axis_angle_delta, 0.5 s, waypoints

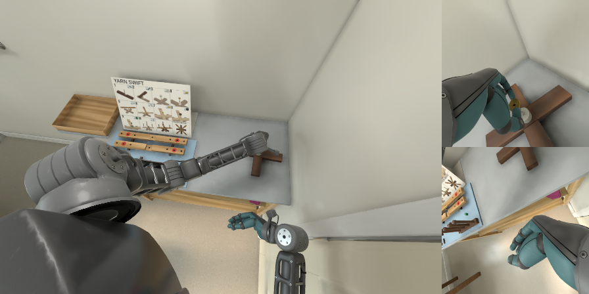R 252 78 172, -87 36 -33, 46 37 -80, 10, tips 15 34 125, 21 59 125, 4 59 125, -12 60 122. L 578 313 101, 9 -9 -99, -75 -66 -1, 11, tips 17 -28 107, 18 -65 108, 6 -44 64, -10 -42 58. Base. Head 61 62. Camera 191 56 878, 23 41 -88, 87 -49 0

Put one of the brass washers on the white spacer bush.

right position: 0.0 0.1 0.0; rotation: -0.93 -0.38 0.01 0.5; thumb: 0.0 0.0 -0.1; index: 0.0 0.0 0.0; middle: 0.0 0.0 0.0; ring: 0.0 0.1 0.0
left position: 0.1 0.3 -0.8; rotation: 0.53 0.85 0.03 0.5; gripper: 0.0; thumb: 0.0 -0.3 -0.2; index: 0.1 0.5 -0.2; middle: 0.0 0.0 0.0; ring: 0.0 0.0 0.0
base: 0.0 0.0 0.0
head: -0.7 0.0
